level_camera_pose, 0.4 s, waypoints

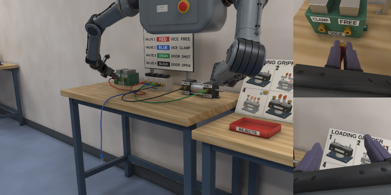R 446 164 1353, 60 -17 78, 70 -36 -62, 94. L -232 301 2030, 47 52 71, 75 20 -64, 14. Base. Camera 1230, -1 22 98, 100 4 0
R611541588560483578570464438094 L442575758547552571575520436014 B500500500

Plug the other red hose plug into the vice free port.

R612541588 L447581762552552568569521431000
